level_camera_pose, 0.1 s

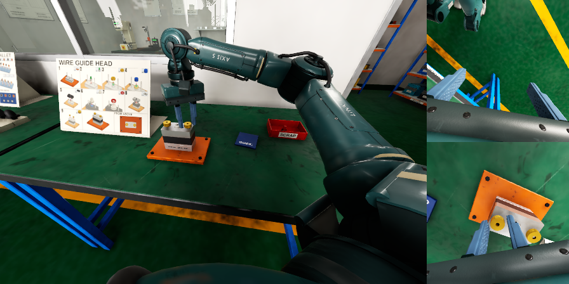R -85 227 407, 0 100 0, -89 0 -46, 32. L -453 104 -61, 0 100 0, -88 0 -47, 110. Base. Head -28 37. Camera 344, 0 60 80, 100 0 0
R479557352500600500411500454032 L387526235500600500412500453110 B500500500 E500500

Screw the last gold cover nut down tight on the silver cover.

R479557352500600500437500422000
